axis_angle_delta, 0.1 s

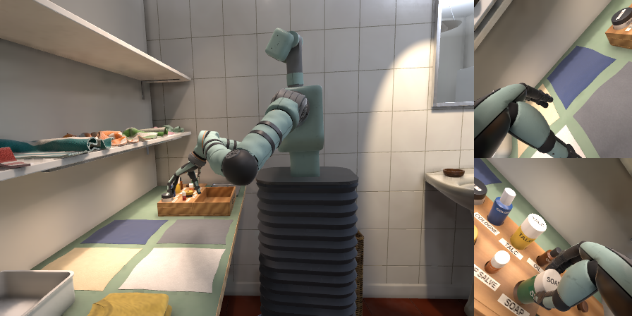R 543 -272 143, -1 0 -100, 100 3 -1, 30, tips 12 16 105, 18 58 105, 4 60 105. L 398 231 183, 0 0 -100, -100 -10 0, 81, tips 13 10 103, 18 -89 104, 3 -90 105. Base. Camera 14 1196 438, 19 -97 -14, -98 -19 -4

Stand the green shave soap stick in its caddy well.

right position: 0.0 -0.1 -0.2; rotation: 0.70 -0.71 0.00 0.5; gripper: 1.6; thumb: 0.2 1.7 -0.4; index: -0.1 -1.0 -0.3; middle: 0.0 -0.6 -0.2
left position: 0.0 0.0 0.0
